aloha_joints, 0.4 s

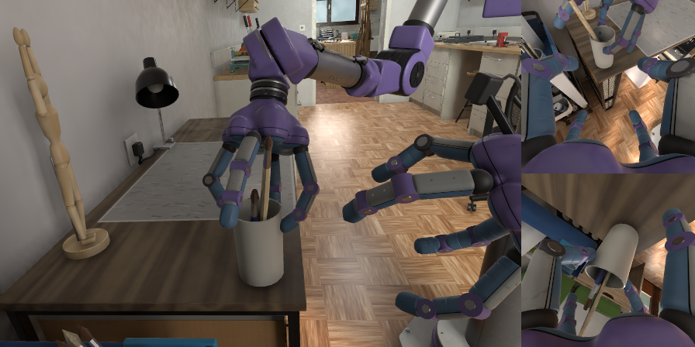R joints 29 4 77 49 -94 -95, 758 -217 105, 44 29 -85, -54 84 0, 65, tips 0 -41 174, 120 0 175, 0 44 177, -117 0 176. L joints 26 -9 74 73 -96 93, 689 -36 133, 23 -80 -56, -57 -58 59, 139, tips 0 79 179, 80 0 179, 0 -79 179, -79 0 179. Camera 1024 119 361, -59 -71 -39, -75 66 -6
[0.448, -0.158, 1.285, 1.282, -1.672, 1.616, 0.71, 0.000, 0.079, 0.179, 0.080, 0.000, 0.179, 0.000, -0.079, 0.179, -0.079, 0.000, 0.179, 0.501, 0.071, 1.341, 0.861, -1.643, -1.650, 0.33, 0.000, -0.041, 0.174, 0.120, 0.000, 0.175, 0.000, 0.044, 0.177, -0.117, 0.000, 0.176]

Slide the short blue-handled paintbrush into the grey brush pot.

[0.448, -0.158, 1.285, 1.282, -1.672, 1.616, 0.71, 0.000, 0.079, 0.179, 0.080, 0.000, 0.179, 0.000, -0.080, 0.179, -0.079, 0.000, 0.179, 0.605, 0.110, 1.210, 0.892, -1.620, -1.689, 0.26, 0.000, -0.031, 0.170, 0.119, 0.000, 0.176, 0.000, 0.027, 0.170, -0.116, 0.000, 0.176]
